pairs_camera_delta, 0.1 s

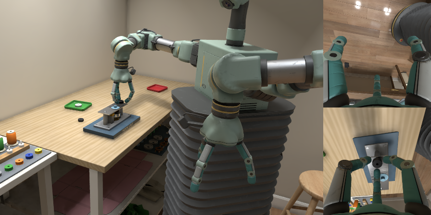R -186 -36 1338, -6 94 35, 49 33 -81, 33, tips 0 -24 146, 21 12 146, -21 12 146. L 128 153 694, -6 93 35, -29 -36 89, 142, tips 0 82 147, 71 -41 147, -71 -41 147. Base. Camera 555, 6 -93 -35

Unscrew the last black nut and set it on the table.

R: position x=+0 y=+0 z=+0 rotation rx=-2.2 ry=+33.9 rz=+12.7 grip=+1 thumb thumb_x=+0 thumb_y=+0 thumb_z=+0 index index_x=+0 index_y=+0 index_z=+0 middle middle_x=+0 middle_y=+0 middle_z=+0 | L: position x=+0 y=+0 z=+0 | base forward=+0 left=+0 turn_left=+0.0
